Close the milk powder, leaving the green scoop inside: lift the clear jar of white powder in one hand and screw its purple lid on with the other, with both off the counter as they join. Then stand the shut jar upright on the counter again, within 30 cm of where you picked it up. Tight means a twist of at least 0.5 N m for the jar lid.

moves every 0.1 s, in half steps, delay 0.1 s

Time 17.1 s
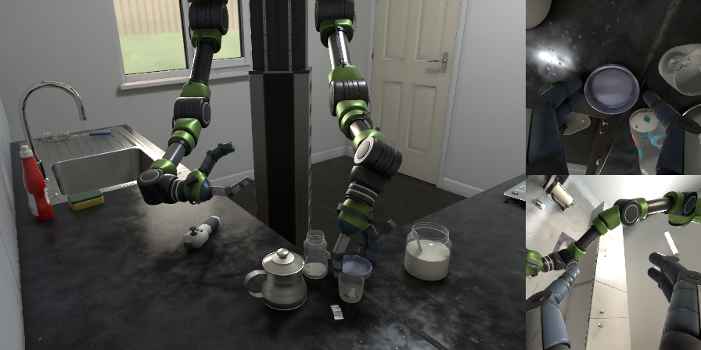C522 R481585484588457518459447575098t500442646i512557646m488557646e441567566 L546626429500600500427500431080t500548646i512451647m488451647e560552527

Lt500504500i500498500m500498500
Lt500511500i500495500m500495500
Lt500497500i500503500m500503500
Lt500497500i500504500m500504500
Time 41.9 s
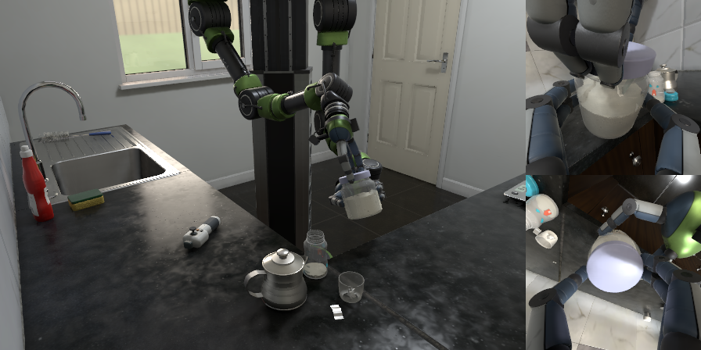C522 R554591472526590464553518583068t500459645i512544647m488543646e496561573 L557605468495482402403526500076t500544645i512450647m488451647e561589606

R496502502530614457500
R496502502530612457500
R496502502530612457500
R496502504531612458500
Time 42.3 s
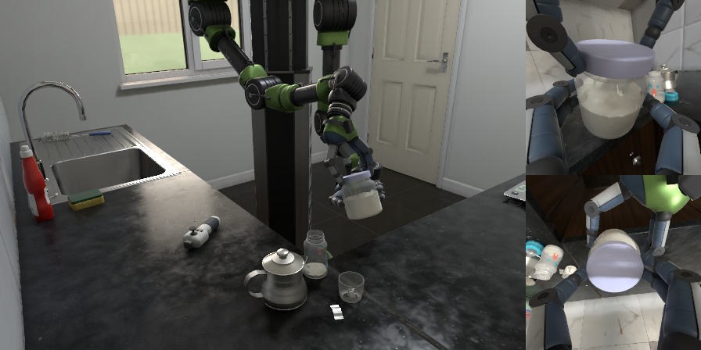C522 R554591472526589463592489539068t500459645i512544647m488543646e502551566 L557605468495482402403525500076t500544645i512450647m488451647e561589606

R496502504531612458500
R496502504533612457500
R496502504533612457500
R498502506533612457500
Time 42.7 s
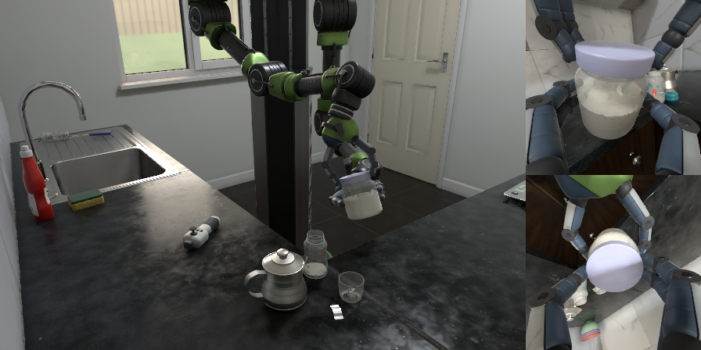C522 R554591472525589463591465478068t500459645i512544647m488543646e504538559 L558605468495482402403526500076t500544645i512450647m488451647e561589606

R498502506533612457500
R498502506533612454500
R498502506533612454500
R498502506533612454500
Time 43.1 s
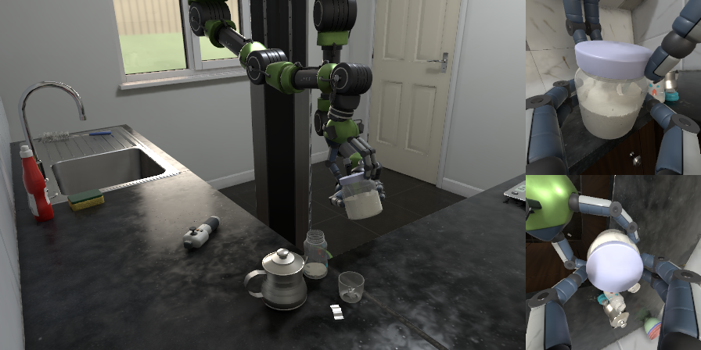C522 R554591472524590463552456427068t500459645i512544647m488543646e502531553 L558605468495482402403526500076t500544645i512450647m488451647e561589606

R498502506533612454500
R499502504533612454500
R499502504531612453500
R499500504531612453500
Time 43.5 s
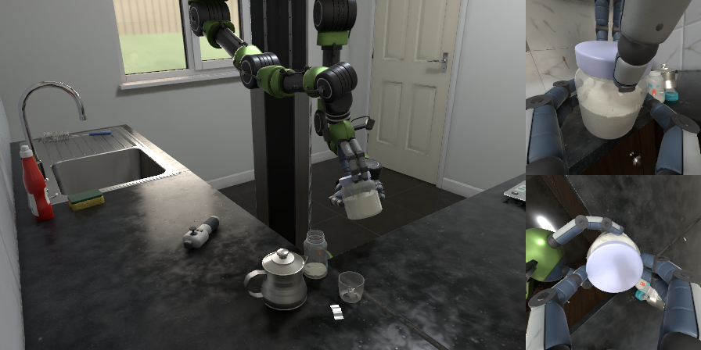C522 R554591473523590463490464407068t500459645i512544647m488543646e496536552 L557605468495482402403526500076t500544645i512450647m488451647e561589606

R500500503531612453500
R500500503531610453500
R500500503531610453500
R500502503531610453500
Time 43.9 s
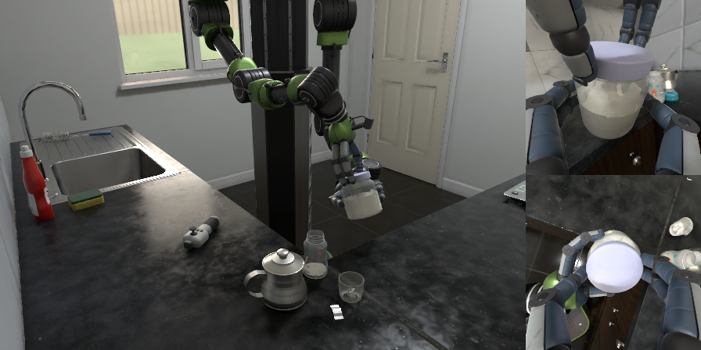C522 R555591473523590463439484423068t500459645i512544647m488543646e491545555 L557605468495482402403526500076t500544645i512450647m488451647e561589606

R500502503531612453500
R500502503531612453500
R500500500528608453500
R500500500527604454500
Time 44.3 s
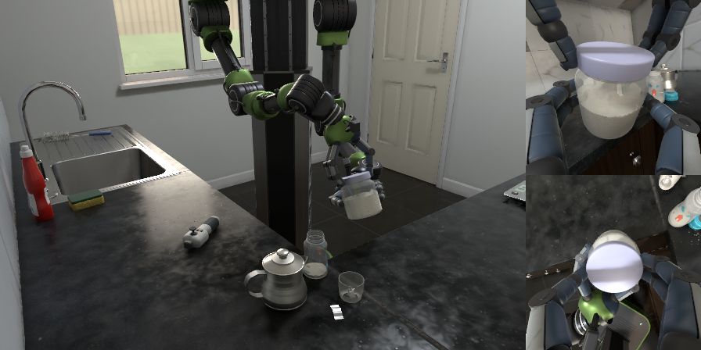C522 R555591472523591464404516478068t500459645i512544647m488543646e486559564 L557605468495482402403526500076t500544645i512450647m488451647e561589606

R500500500524596457500
R500500500523586462500
R500500500519576466500t500534492m500471493
R500500500515566471500
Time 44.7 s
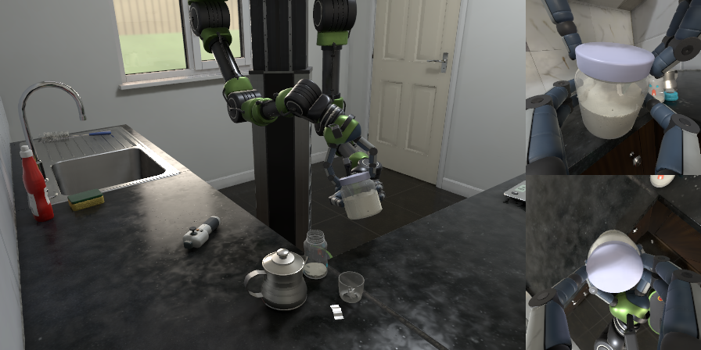C522 R555591472524591465410534527068t500459645i512544647m488543646e484565571 L557605468494482402404526501076t500544645i512450647m488451647e561589606

R500500500513554477500
R500500500510544480500
R501500501508532485500
R501500501504520490500
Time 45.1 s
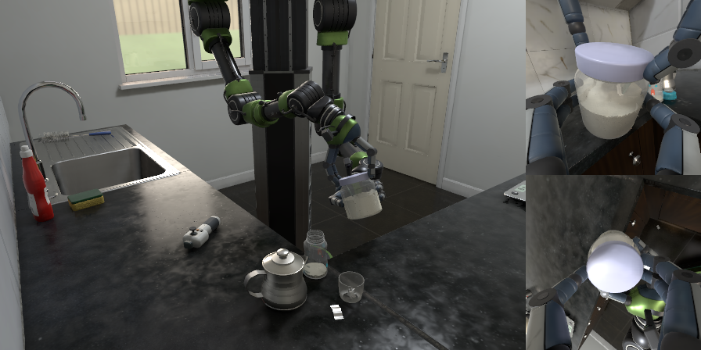C522 R555591472524590464423540549068t500459645i512544646m488543645e485567573 L557605468493482402404527502076t500543645i512450647m488451647e561589605

hold
hold
R499500501
hold
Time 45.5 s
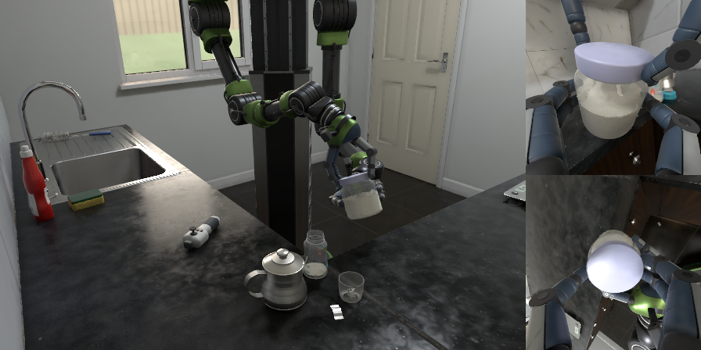C522 R555591472524590464424541551068t500459645i512544646m488543645e485567574 L557605468493482402404527502076t500543645i512450647m488450647e561589605

hold
hold
hold
hold
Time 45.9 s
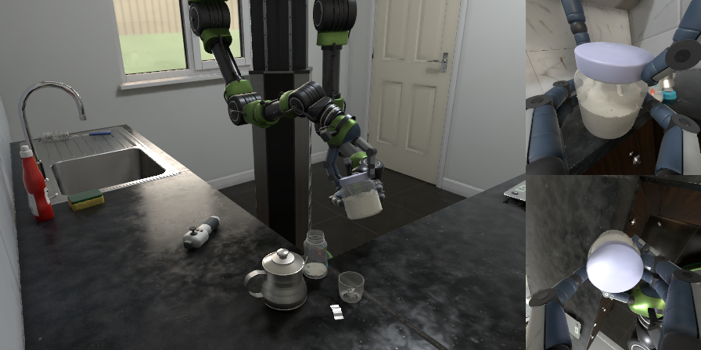C522 R555591472524590464424541551068t500459645i512544646m488543645e485567574 L557605468493482402404527502076t500543645i512450647m488450647e561589605

hold
hold
hold
hold
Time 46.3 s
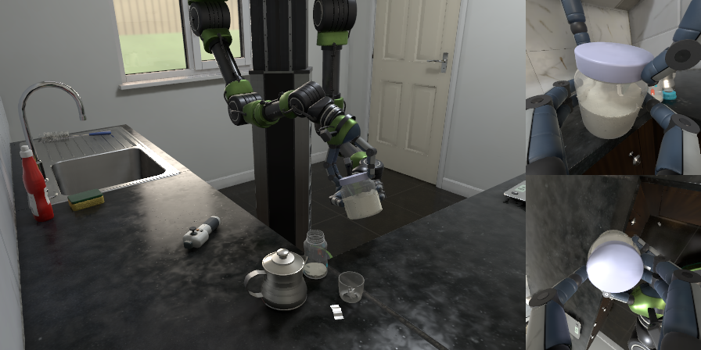C522 R555591472524590464424541551068t500459645i512544646m488543645e485567574 L557605468493482402404527502076t500543645i512450647m488450647e561589605

hold
hold
hold
hold
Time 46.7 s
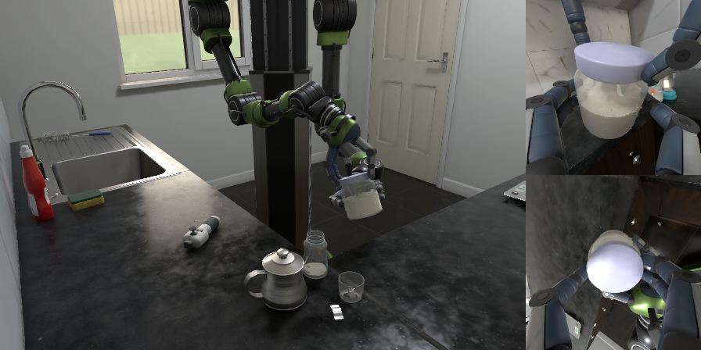C522 R555591472524590464424541551068t500459645i512544646m488543645e485567574 L557605468493482402404527502076t500543645i512450647m488450647e561589605

hold
hold
hold
hold
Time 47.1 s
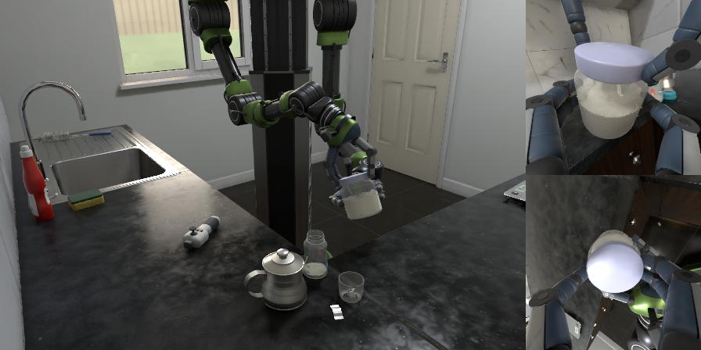C522 R555591472524590464424541551068t500459645i512544646m488543645e485567574 L557605468493482402404527502076t500543645i512450647m488450647e561589605

hold
hold
hold
hold
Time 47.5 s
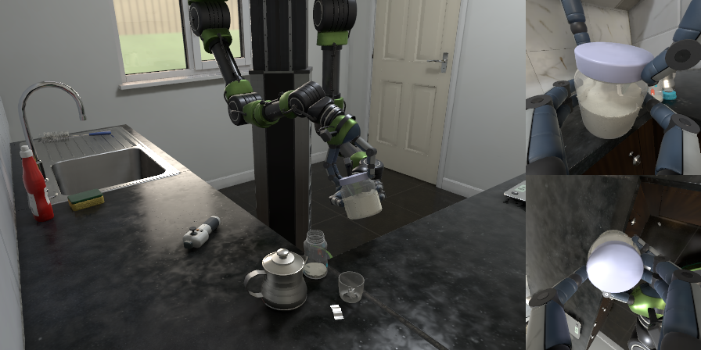C522 R555591472524590464424541551068t500459645i512544646m488543645e485567574 L557605468493482402404527502076t500543645i512450647m488450647e561589605

hold
hold
hold
hold
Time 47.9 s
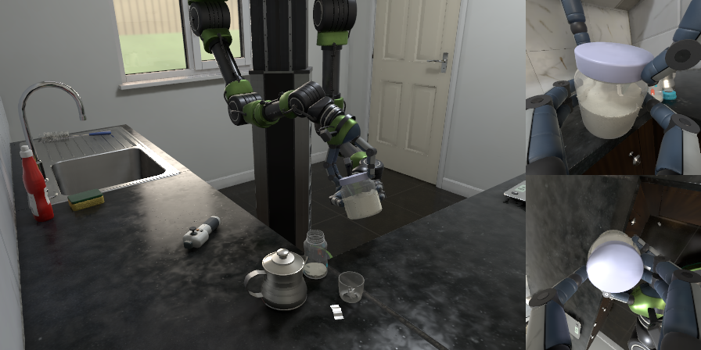C522 R555591472524590464424541551068t500459645i512544646m488543645e485567574 L557605468493482402404527502076t500543645i512450647m488450647e561589605

hold
hold
hold
hold
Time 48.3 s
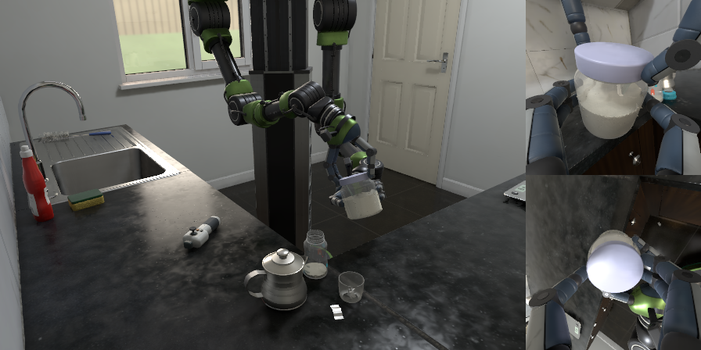C522 R555591472524590464424541551068t500459645i512544646m488543645e485567574 L557605468493482402404527502076t500543645i512450647m488450647e561589605

hold
hold
hold
hold
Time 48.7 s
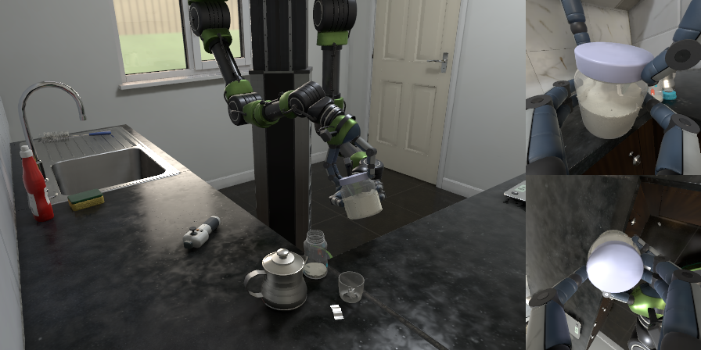C522 R555591472524590464424541551068t500459645i512544646m488543645e485567574 L557605468493482402404527502076t500543645i512450647m488450647e561589605

hold
hold
Rt500524496i500479497m500479497
Rt500507500i500494500m500494500
